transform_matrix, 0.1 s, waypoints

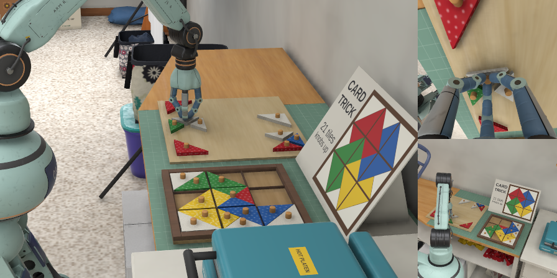R 465 245 33, 0 0 -100, 78 -63 0, 8, tips 0 -11 146, 11 6 146, -11 6 146. Base. Camera 249 -1655 842, 14 90 -42, 99 -14 2
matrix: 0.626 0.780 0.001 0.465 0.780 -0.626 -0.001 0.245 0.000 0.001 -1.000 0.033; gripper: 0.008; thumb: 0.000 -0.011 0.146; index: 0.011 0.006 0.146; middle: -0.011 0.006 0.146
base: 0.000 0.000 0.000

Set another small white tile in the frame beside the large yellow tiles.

matrix: 0.627 0.779 -0.001 0.465 0.779 -0.627 0.002 0.245 0.001 -0.002 -1.000 0.039; gripper: 0.000; thumb: 0.000 0.003 0.139; index: -0.008 -0.004 0.135; middle: 0.006 -0.004 0.135
